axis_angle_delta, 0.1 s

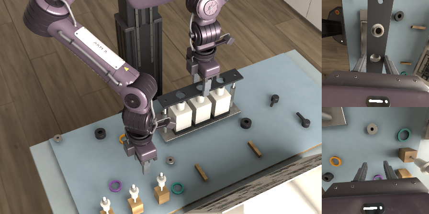R 533 -286 920, 0 0 -100, 100 -1 0, 45. L 425 -36 1020, 0 0 -100, 100 -1 0, 47. Base. Camera 1178 -545 1933, -60 30 -74, 45 89 -1

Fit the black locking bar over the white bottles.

right position: 0.0 0.0 0.0
left position: 0.2 -0.2 -0.1; gripper: 3.6
